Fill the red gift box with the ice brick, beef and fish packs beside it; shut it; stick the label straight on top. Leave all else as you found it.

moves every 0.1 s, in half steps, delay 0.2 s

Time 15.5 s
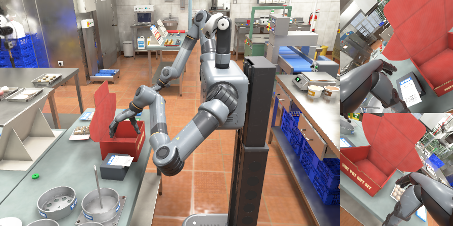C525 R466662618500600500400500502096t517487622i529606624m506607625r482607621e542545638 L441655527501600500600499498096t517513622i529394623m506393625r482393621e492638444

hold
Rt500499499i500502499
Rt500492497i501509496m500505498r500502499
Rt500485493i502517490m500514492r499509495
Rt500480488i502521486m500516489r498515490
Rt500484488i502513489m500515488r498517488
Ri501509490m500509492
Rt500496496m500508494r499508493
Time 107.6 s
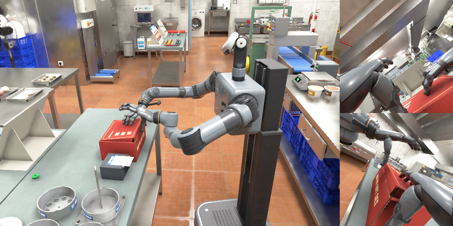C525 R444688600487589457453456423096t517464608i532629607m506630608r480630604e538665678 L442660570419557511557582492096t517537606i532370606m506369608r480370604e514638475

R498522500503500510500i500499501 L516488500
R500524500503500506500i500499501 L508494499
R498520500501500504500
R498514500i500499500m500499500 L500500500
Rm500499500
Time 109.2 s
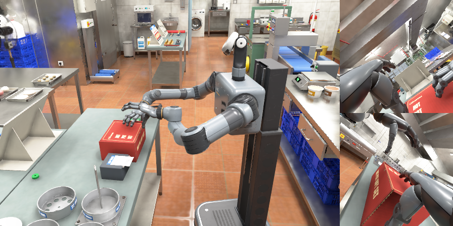C525 R442689602476589460459454421096t517464608i532629607m506629608r480630603e541666679 L446654564423563510563578491096t517524616i530386619m506384620r481385616e518633468

R423470568532496526500m500501500 L489556407496502470500t500495503i499511502m500511501r501510501e557474447
R429472567530494526500 L491560406496502470500t500494503i499509501m500512500r501512500e558476453
R445472556526494525500 L491558406496502470500t500490504i499510500m500512500r501511500e551476460
R467478539517496520500 L492552416496500474500t500488502i499509500m500505500r500505500e543480474
R485484524510496513500e498494502 L492542428497500478500i500503500m500504500r500505500e532480481
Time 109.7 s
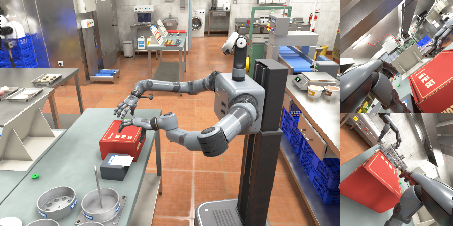C525 R424679619460590481471468410096t517464608i532630606m506631608r480631604e530658679 L444667540442581508580559488094t517514621i528404625m506404625r483403621e533626453

R496494513505498507500e503494506 L495532448497500482500t500491500i500503500
R499498504 L495520468498500488500t499493500i500499500m500501500r500503500
L498510484t500493501i500505500m500503500
Lt500499500i500500499m500501500
Lt500499500i500499500
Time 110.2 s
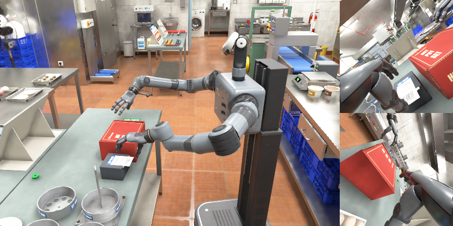C525 R419675625451586488477474406096t517464608i532630606m506631608r480630604e529655679 L442678523458590507589543486070t517499624i527412625m506412625r484412621e540621448

Lt500488500i500504500m500503500
Lt500500499i500501500m500499500
Lt500500499i500501500m500500499
Li500498500m500498500
R502498500
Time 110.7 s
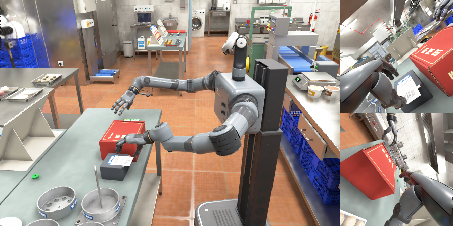C525 R419675625451586488477474406096t517464608i532630606m506631608r480630604e529655679 L442679522458591506589542486059t517490624i527415625m506414625r484412621e540621448

hold
hold
hold
L500512500
L498528500
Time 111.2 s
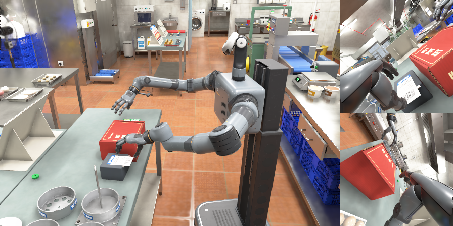C525 R419675625451586488477474406096t517464608i532630606m506631608r480630604e529655679 L442679522458591506589542486064t517493623i527413625m506413625r484412621e540621448

L498544500
L496552499
L490544501
L484530502
L478512503
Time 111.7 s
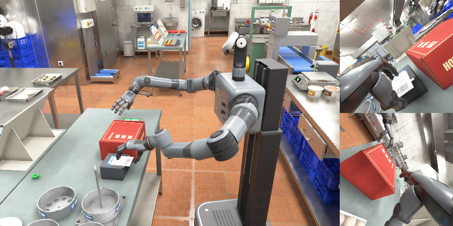C525 R419675625451586488477474406096t517464608i532630606m506631608r480630604e529655679 L441689522458591506590542486064t517494623i527413625m506413625r484412621e539627449

L474500504e483500510
L480486503e485486508
L490476501e492480503
L498476500e502488498
L500478500e504490497
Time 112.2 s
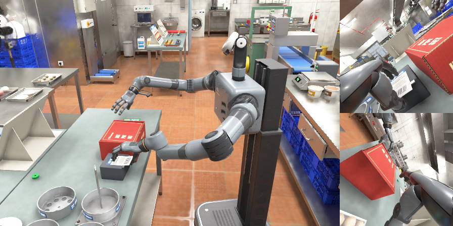C525 R419675625451586488477474406096t517464608i532630606m506631608r480630604e529655679 L435689523458591506589542486064t517494623i527413625m506413625r484412621e535629452

hold
hold
L500502500
hold
hold
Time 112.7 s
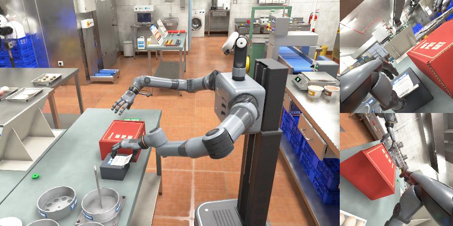C525 R419675625451586488477474406096t517464608i532630606m506631608r480630604e529655679 L435686523458591506589542486064t517494623i527413625m506413625r484412621e535626451

hold
Lt500493501i500505500m500505500r500505500
hold
Li500505500m500505500r500505500
Lt500497500i500505500m500505500r500505500
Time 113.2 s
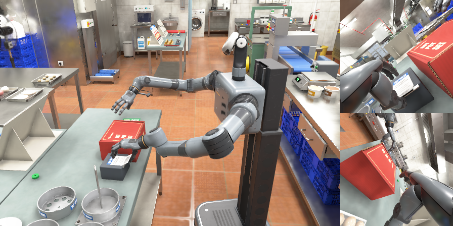C525 R419675625451586488477474406096t517464608i532630606m506631608r480630604e529655679 L435686523458591506589542486058t517490624i527416625m506415625r484415621e535626451

Lt500498500i500505500m500505500r500505500
Lt500497500i500505500m500505500r500505500
Lt500497500i500505500m500505500r500505500
Lt500496500i500505500m500505500r500505500
Lt500496500i499505500m500505500r500505500
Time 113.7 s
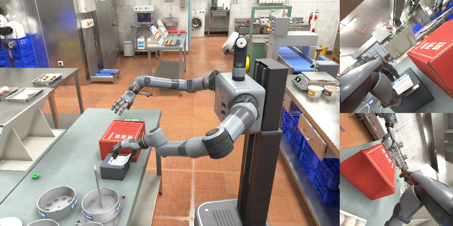C525 R419675625451586488477474406096t517464608i532630606m506631608r480630604e529655679 L435686523458591506589542486045t517485624i526423625m506423625r485423621e535626451

Lt500496500i499505500m500505500r500505500
Lt500495500i499505500m500505500r500505500
Lt500495500i499506500m500505500r500505500
Lt500494500i499506500m500505500r500505500
Lt500494500i499506500m500505500r500505500
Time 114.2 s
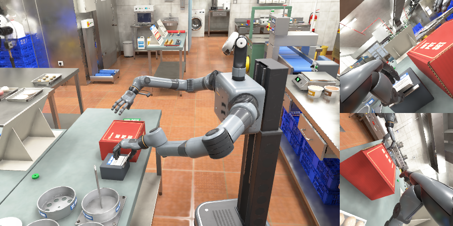C525 R419675625451586488477474406096t517464608i532630606m506631608r480630604e529655679 L435686523458591506589542486031t517479624i525432625m506431625r485431621e535626451

Lt500494500i499506500m500505500r500505500
Lt500494500i499506500m500505500r500505500
Lt500494500i499506500m500505500r500505500
Lt500494500i499506500m500505500r500506500
Lt500494500i499507500m500505500r500506500
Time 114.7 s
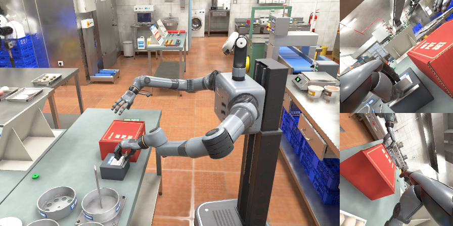C525 R419675625451586488477474406096t517464608i532630606m506631608r480630604e529655679 L435686523458591506589542486014t517470624i525441625m506439625r486438621e535626451

Lt500494500m500506500r501506500
Lt500493499m500506500r500506500
Lt500494498i500506498m500501499r501506500
Lt501488496i499508497m500500499r501506500
Lt502482493i499510496m500501498
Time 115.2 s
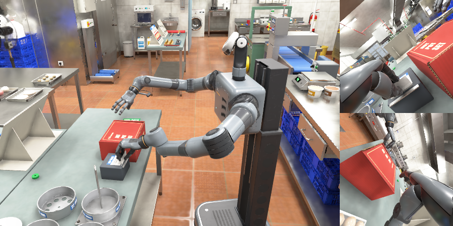C525 R420675625451586488477474406096t517464608i532630606m506631608r480630604e529655679 L436686523458591506590542486002t517466625i524447626m506447625r487448621e535626451

Lt502480493
Lm500502499
Li499508497
hold
Lt502486495m500502499
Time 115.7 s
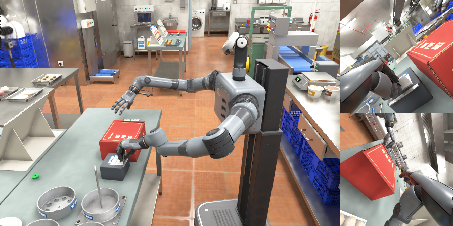C525 R420675625451586488477474406096t517464608i532630606m506631608r480630604e529655679 L436686523459591506590542486000t516463624i524450624m506448623r487453621e535626451

hold
Lm500504498
hold
hold
R497504496499502496500 L498498500
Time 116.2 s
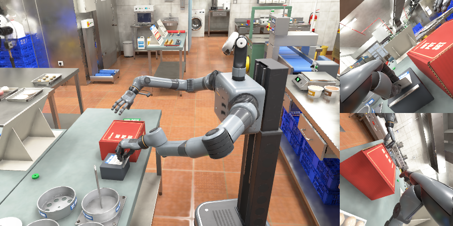C525 R419675625451586488477474406096t517464608i532630606m506631608r480630604e529655679 L435686523458591506589542486000t516461623i524450625m506446624r487453621e535626451

R495508495499502494500 L498494500
R493510493499504494500 L494488501
R495510493499504494500 L492482501
R497506496 L490478501
L488474502t503487495m500505497
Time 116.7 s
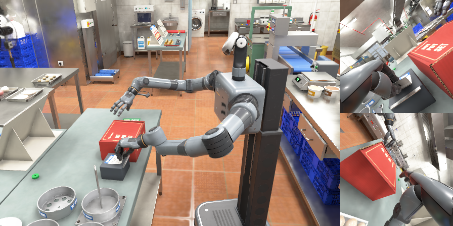C525 R418677624454588489473474407096t517464608i532630606m506631608r480630604e528655678 L434684523458591506589542486000t516461623i524450625m506447624r487453621e535626452

L488472502
L490472501
L490468501
L492466501
L496462501
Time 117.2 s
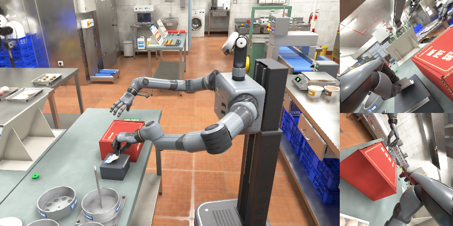C525 R418677624455588489473474407096t517464608i532630606m506631608r480630604e527655678 L431677524458591506590542486000t516461623i524450625m506447623r487453621e534622452

L498458502e502470502
L499450504e502466502
L499444508500500502500e502472502
L499438524503498506500e495476507
L498440543501498510500
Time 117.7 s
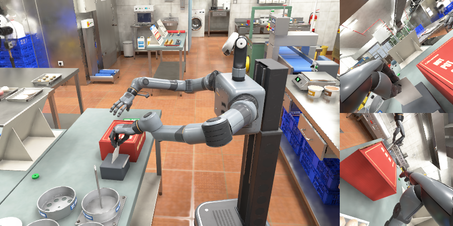C525 R418677624455588489473474407096t517464608i532630606m506631608r480630604e527655678 L430665524458591506589542486000t516461623i524450625m506447623r487453621e534616453

L495440567502496514500
L495440590503496518500
L498456601503496520500e443504551
R500500500 L501472607503496522500e438512559
L504494613503498522500e437524566
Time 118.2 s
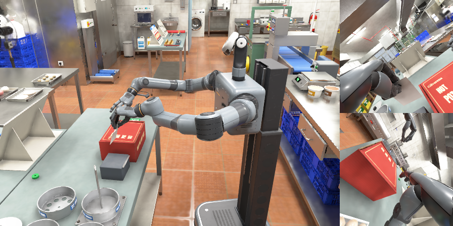C525 R418677624455588489473474407096t517464608i532630606m506631608r480630604e527655678 L429649541447585507584553489000t516461623i524450625m506447623r487453621e528613458

L508510610501500522500e440532573
L508520602501502520500e449538568
L511522591500504516500t504487496m500506497e459536564
L509520565500502512500e471528551
L506512540501500508500e483516535
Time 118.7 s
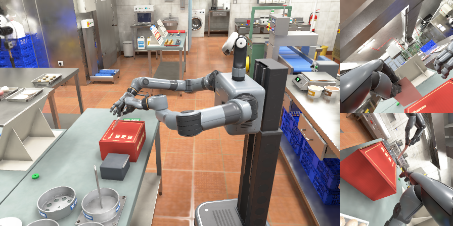C525 R418677624455588489473474407096t517464608i532630606m506631608r480630604e527655678 L431649571432573508572568491000t516461623i524450625m506447623r487453621e512619476

L503504518
hold
L500502500500502500500
L500500500
hold
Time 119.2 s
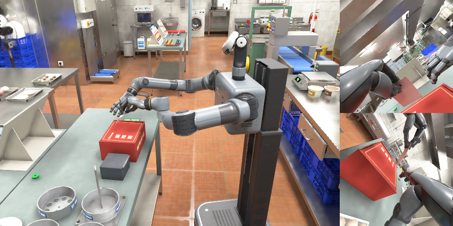C525 R418677624455588489473474407096t517464608i532630606m506631608r480630604e527655678 L432651578429570509569572491000t517461623i524450625m506448623r487453621e507623485

L502500500500500502500
L508506499503500506500
L516516498504500514500
L528530496505502521500
L534544497508502527500e504540497
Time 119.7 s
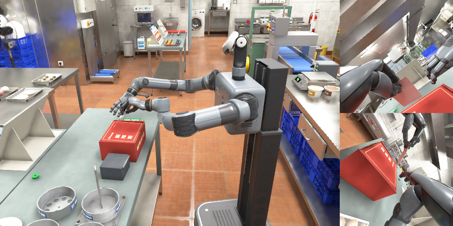C525 R418677624455588489473474407096t517464608i532630606m506631608r480630604e527655678 L433652578426567510566574492000t517461623i524450625m506448623r487453621e508624484

L528552500507502521500
L516558500504502514500
L506558499
L502554500e500528514
L500546498e500518512
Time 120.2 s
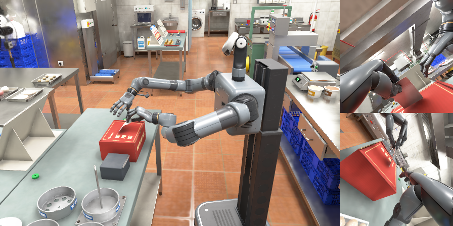C525 R418677624455588489473474407096t517464608i532630606m506631608r480630604e527655678 L439664578416552514552585495000t517461623i524450625m506448623r487453621e509634484

L500540500e499516510
L500528500e501514506
L500518500e501508504
hold
hold
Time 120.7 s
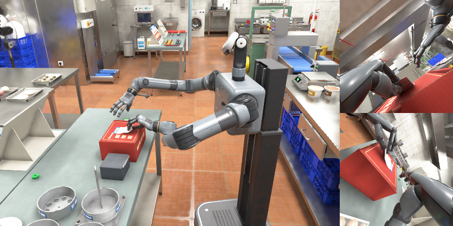C525 R418678624455588489473474407096t517464608i532630606m506631608r480630604e527655678 L439675578416552514552585495000t517461623i524450625m506448623r487453621e509640486

L500500500
hold
R500500498
R501502490
R501506480
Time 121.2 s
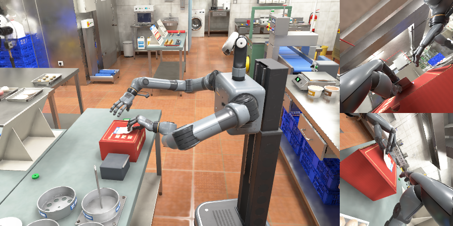C525 R418677624455588489473474407096t517464608i532630606m506631608r480630604e527655678 L439675578416552514552585495000t517461623i524450625m506448623r487453621e509640487

R501510462
R500514445
R501516439
R502518443
R500520456
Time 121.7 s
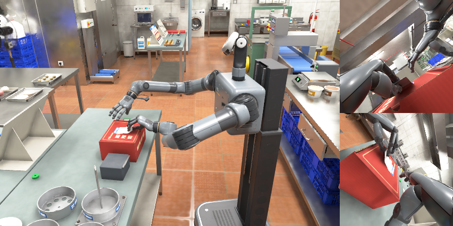C525 R418680614455589489473474407096t517464608i532630606m506631608r480630604e525657676 L439675578416552514552585495000t517461623i524450625m506448623r487453621e509640487

R500524472
R500526486 Lt502487495i499508497
R501524496
R502518500
R500512500
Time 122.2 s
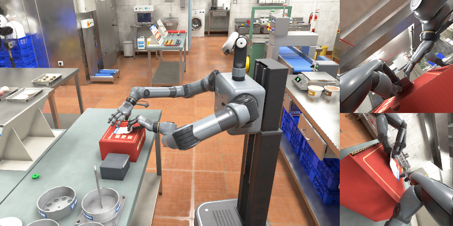C525 R418686605455589489473474407096t517464608i532630606m506631608r480630604e523661672 L439675578416552514552585495000t517461623i524450625m506448623r487453621e509640487

R500508500
hold
Ri500498502
hold
Ri500497503 Lt502490497i500506498m500504498
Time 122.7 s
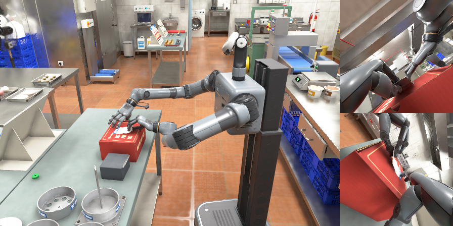C525 R418688605454588488473473408096t517464608i532632605m506631608r480630604e524662671 L439675578416552514552585495000t517461623i524450625m506448623r487453621e509640487

Lt501497499i500502499m500501499
R500506500i500496503 Lt500501500i500499500m500499500r500499500
Lt500501500i500498500m500498500r500498500
Ri499496503 Lt500501499i501493501m500498500r500497500
Lt500501499i500495500m500497500r500497500
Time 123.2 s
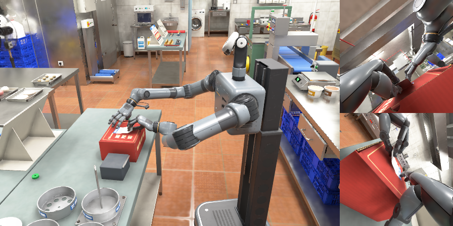C525 R418688605454588488473473408096t517464608i532631605m506631608r480630604e524662671 L439675578416552514552585495000t516464624i524451624m506448622r487452621e509640487

Ri499495503 Lt500505500i501490500m500494501r499493500
Lt500512500i501485499m500488501r499486500
Lt501513500m500490501r499487500
Ri499495504 Lt501511500m500493501
Lt500509500r499494500
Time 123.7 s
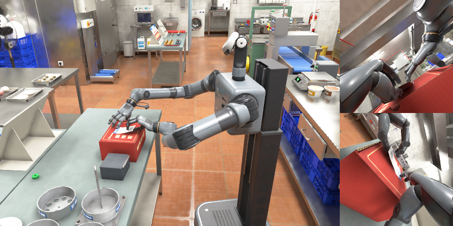C525 R418688605454588487473473408096t517464608i532631605m506631608r480630604e524662671 L439675578416552514552585495017t517472623i525438624m506438623r486441621e509640487

hold
Lr500498500
R500508500 Lt499508501
R500510500i499494504
hold
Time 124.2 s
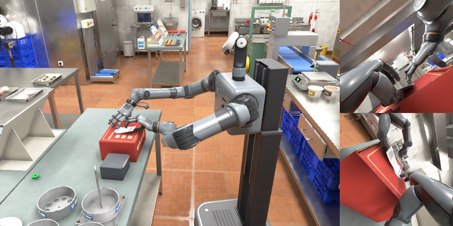C525 R418688605454588487473473408096t517464608i532631606m506631608r480630604e524662671 L438675578416552514551586495025t517475622i525433624m506433624r486433621e509640487

R498512502 Lt499507501
L502504500t499507501
L502500500t499507502
R500512502 L502498500
Ri499493505 L500496500
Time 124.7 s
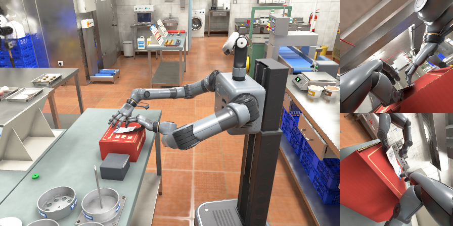C525 R418688605454588487473472408096t517464608i532631606m506631608r480630604e524662671 L439675578416552514551586495026t517476623i525433624m506433624r486433621e509640487

L500494500t499504501
L500492500
L504490499t499501500
L510490497t500496499
L524492497t501493499
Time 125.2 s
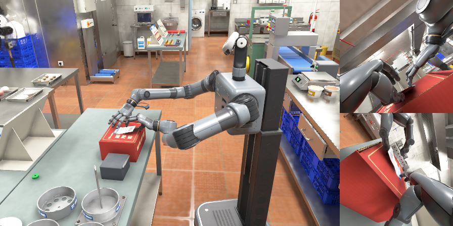C525 R418688605454588487473472408096t517464608i532631606m506631608r480630604e524662671 L439673578416552514552585495031t516481625i525433624m506433624r486433621e509640486

Ri499492505 L542494494500498498500e504496487
L564496493497498492500e506496485
Ri499492506 L576498493494498489500e509502480
L572512498494498489500t500499500e507510491
R498512502 L562530507494498489500e501518508
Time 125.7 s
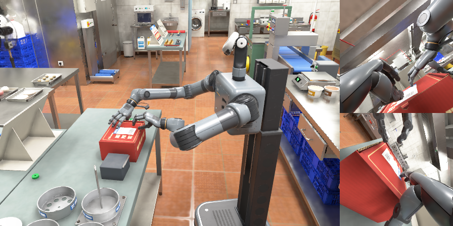C525 R418688605454588487473472408096t517464608i532630606m506631608r480630604e524662671 L451671576418555513555583494025t517474624i525433624m506433624r486433621e510639483

L537558519497498490500e498534527
Ri499492505 L512576527e497544537
L493572525e499540535
R500512502 L484558518e500528526
R508512501 L481538511
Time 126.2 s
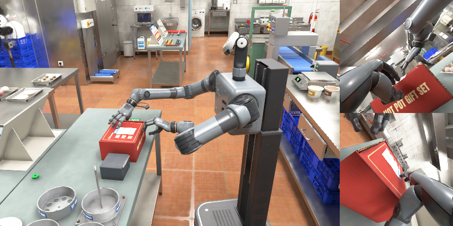C525 R418688605454588486473472408096t517464608i532630606m506631608r480630604e524662671 L462684580422561510561579493024t517474624i525433624m506433624r486433621e510646486

R518514499 L484524504
R534514497 L490510501
R546514497 L496504501
R550514497 Lm500499501
R550512495
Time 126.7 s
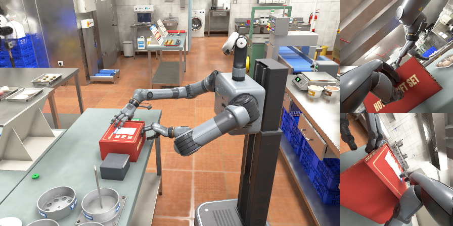C525 R423688604454588487472472408096t517464608i532630607m506631608r480630604e527663673 L459691582422561510561579493024t517474624i525433624m506434624r486433621e511650491

R550512495i499493504
R552514495
R550514495
R546510495
R540506496i499495504 L498500500
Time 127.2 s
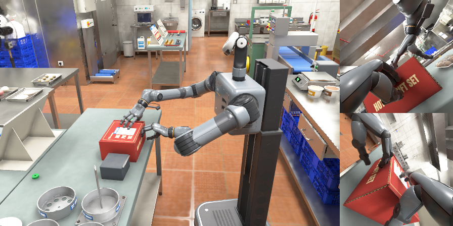C525 R436689603454588487472472408096t517464608i532628607m506631608r480630604e536663678 L459692582422561510561579493024t517474624i525433624m506434625r486433621e511650491

R530500498 L502500500m500498500
R518486499i499496503 L508500499
R508470499i500497502 L514500498m500499500
R502466500i500501499 L516500498m500501500
R502474500i501505497 L512500498
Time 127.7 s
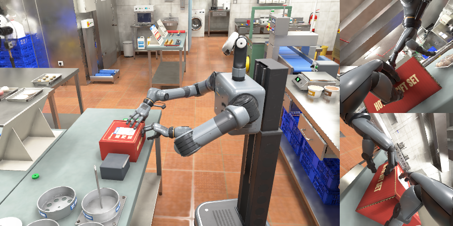C525 R444686602455588488472474408096t517464608i531624610m506631608r480630604e542662682 L460692582422561510561579493025t517474624i525433624m506432625r486433621e511651490

R500486500i501505497
Ri500503498
hold
hold
R502490512 L501486496t500502500i500497500m500497500r500497500
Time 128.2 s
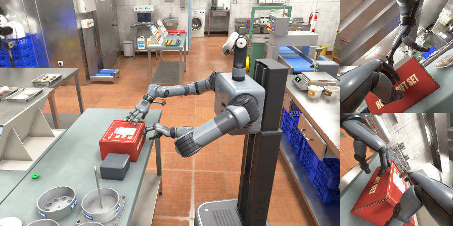C525 R444682602455588489473474407096t517464608i532629607m506631608r480630604e541660682 L462692582422561510561579493024t517474624i525433624m506433625r486433621e511651490

R502478528 L503466490t500508500i501492500m500492500r499492500e496476484
R503462550 L503440479t500513500i501487500m500487500r499489500e496460472
R504448568 L502422473t500517500i502484500m500485500r499488500e501454462
R505440578 L502410471t500518500i502483500m500483500r499486500e504450457
R506438582 L504406469t500515500i501485500m500485500r499484500e508450456
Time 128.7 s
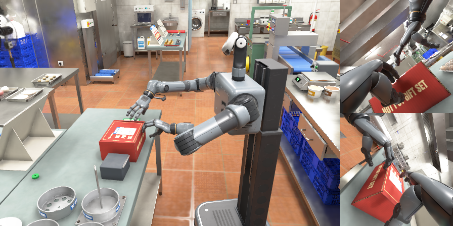C525 R444675610455588489473474407096t517464608i532629607m506631608r480630604e543656685 L462682578422562510561579493044t517483624i526423625m506423625r485423621e511646486

R503440580 L502408469i501491500e510446458
R503444574 L502414471r499493499
R502458558 L501434478
R499472538 L502456486r500499500
R499488518 L501480494
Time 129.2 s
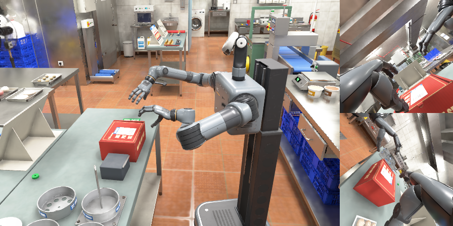C525 R446659631454588488473474407096t517464608i532629607m506631608r480630604e550648690 L463658570422562510561579492079t517501624i528405625m506405625r483405621e513633475

R499496506
hold
hold
L500500500
hold
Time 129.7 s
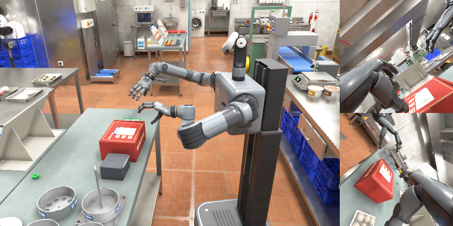C525 R446657635455588488473474407096t517464608i532629607m506631608r480630604e551647691 L463654569422562510561579492079t517501624i528405625m506405625r483405621e514630472

hold
hold
hold
hold
hold
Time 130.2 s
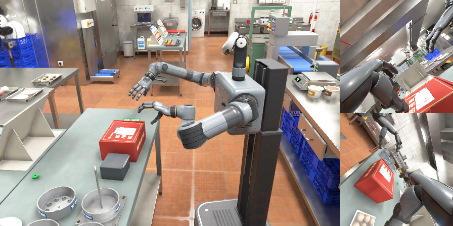C525 R446657635455588489473474407096t517464608i532629607m506631608r480630604e551647691 L463654569422562510561579492079t517501624i528405625m506405625r483405621e514630472

done
